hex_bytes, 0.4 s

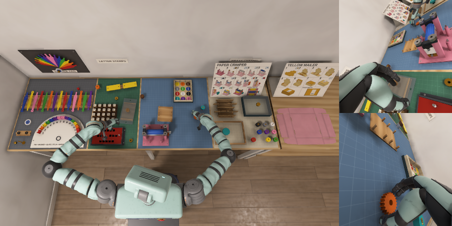R 220 1405 522, 17 97 15, -65 -1 76, 53, tips 13 6 104, 20 72 105, 5 72 105. L -370 1221 382, -1 100 0, -64 0 -77, 38, tips 13 -14 104, 20 -64 105, 5 -64 105. Base. Camera 1420, 0 93 37, 100 0 0

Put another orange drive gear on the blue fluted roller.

8008008078008008008858018528008007A78008007A780180080080080080080088A800800800800800800800800800800800800
